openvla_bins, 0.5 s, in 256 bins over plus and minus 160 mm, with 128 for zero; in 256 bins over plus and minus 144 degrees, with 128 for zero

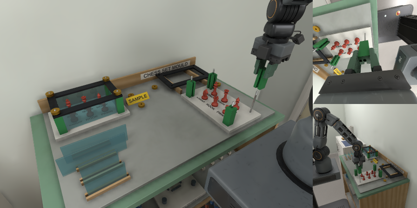R 351 -106 650, 1 81 59, 52 50 -69, 25. Base. Camera 495, -1 -81 -58

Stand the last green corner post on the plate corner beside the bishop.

126 140 135 128 128 128 0 128 128 128
